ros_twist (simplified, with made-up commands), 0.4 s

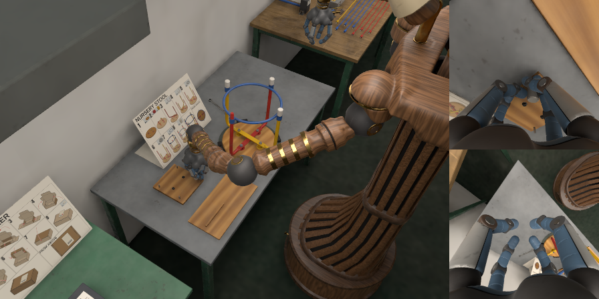R 539 -474 389, 0 0 -100, 4 100 0, 40, tips 0 -30 179, 30 0 179, 0 30 179, -30 0 179. L 713 362 27, 0 -1 -100, -100 0 0, 32, tips 0 6 179, -8 -13 161, 0 -45 179, -10 27 173. Base. Camera -38 1306 1579, 35 -55 -75, -84 -54 1

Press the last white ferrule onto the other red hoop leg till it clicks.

right_twist: {linear: {x: 0.000, y: 0.000, z: 0.000}, angular: {x: 0.00, y: 0.00, z: 0.00}}
right_gripper: {position: 0.040}
right_thumb: {thumb_x: 0.000, thumb_y: 0.000, thumb_z: 0.000}
right_index: {index_x: 0.000, index_y: 0.000, index_z: 0.000}
right_middle: {middle_x: 0.000, middle_y: 0.000, middle_z: 0.000}
right_ring: {ring_x: 0.000, ring_y: 0.000, ring_z: 0.000}
left_twist: {linear: {x: 0.000, y: 0.000, z: 0.000}, angular: {x: 0.00, y: 0.00, z: 0.00}}
left_gripper: {position: 0.027}
left_thumb: {thumb_x: 0.000, thumb_y: -0.015, thumb_z: -0.014}
left_index: {index_x: 0.031, index_y: 0.023, index_z: 0.017}
left_middle: {middle_x: 0.000, middle_y: 0.000, middle_z: 0.000}
left_ring: {ring_x: -0.001, ring_y: 0.000, ring_z: 0.001}
cmd_vel: {linear: {x: 0.000, y: 0.000}, angular: {z: 0.000}}
